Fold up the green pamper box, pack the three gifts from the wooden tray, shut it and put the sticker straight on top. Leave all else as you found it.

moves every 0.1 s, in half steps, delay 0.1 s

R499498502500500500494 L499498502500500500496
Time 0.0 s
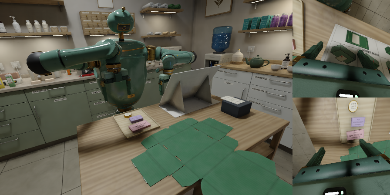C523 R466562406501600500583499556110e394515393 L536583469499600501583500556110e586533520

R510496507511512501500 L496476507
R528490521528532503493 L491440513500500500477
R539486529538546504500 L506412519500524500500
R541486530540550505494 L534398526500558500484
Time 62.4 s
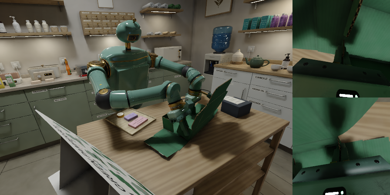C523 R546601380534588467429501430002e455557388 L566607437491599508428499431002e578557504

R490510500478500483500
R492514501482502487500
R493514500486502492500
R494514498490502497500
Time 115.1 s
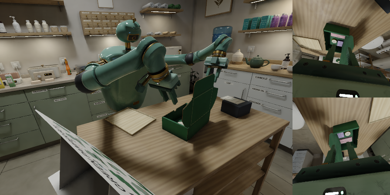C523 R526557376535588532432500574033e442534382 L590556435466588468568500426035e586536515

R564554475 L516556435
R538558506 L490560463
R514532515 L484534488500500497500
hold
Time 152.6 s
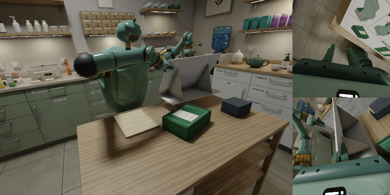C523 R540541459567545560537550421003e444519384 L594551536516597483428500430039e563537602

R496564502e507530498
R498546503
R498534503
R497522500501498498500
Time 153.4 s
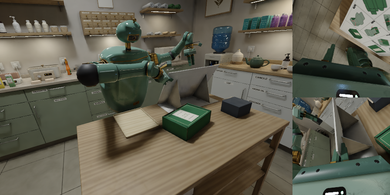C523 R540557459566545560537550422003e445527383 L594551536516597483428500430039e563537602

R499498502500500500513
hold
R500500500500500500500
hold
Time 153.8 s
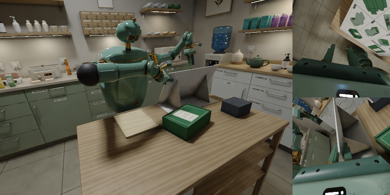C523 R540557460566546560537550422016e446527383 L594551537516597483428500430039e563537602

R499500502500500500522
R497498500
hold
hold
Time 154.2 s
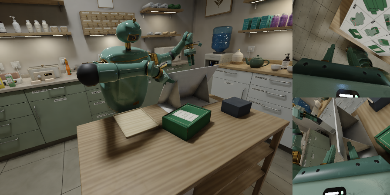C523 R540557459566546560537550422038e446527383 L594551537516597483428500430039e563537602

R486488489500500500506
R462470467
R444456448
R431452441
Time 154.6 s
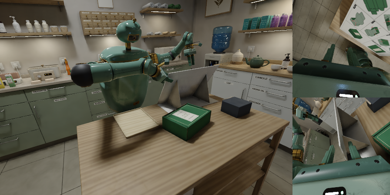C523 R535553455566546560537550422044e440527382 L594551537516597483428500430039e563537602

R431454439e402506494
R434458438e410516500
R432466434e415538504
R431482429e421548509
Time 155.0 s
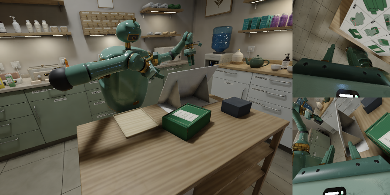C523 R520543441566546560537550421044e420530380 L594551537515597483428499430039e563536602

R447492443e441540509
R474496471
R495498494
hold
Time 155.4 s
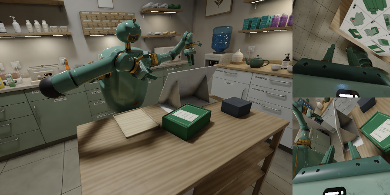C523 R511542431566545560537550422044e407537382 L594551536516597483428500430039e563537602

hold
hold
hold
R498500499
R498502499
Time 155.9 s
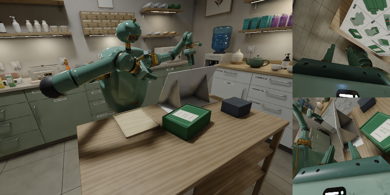C523 R511542431566546560537550422044e407537382 L594551536516597483428500430039e563537602

hold
hold
hold
hold
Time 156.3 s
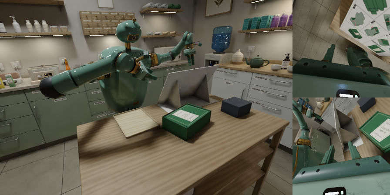C523 R511542431566546560537550422044e407538382 L594551536516597483428500430039e563537602

hold
hold
hold
hold
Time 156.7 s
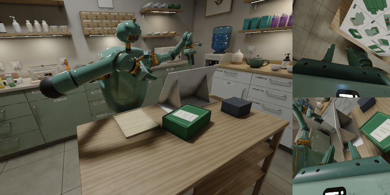C523 R511542431566546560537550422044e407538382 L594551536516597483428500430039e563537602

hold
hold
hold
hold
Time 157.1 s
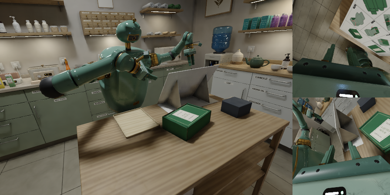C523 R511542431566546560537550422044e407538382 L594551536516597483428500430039e563537602

done
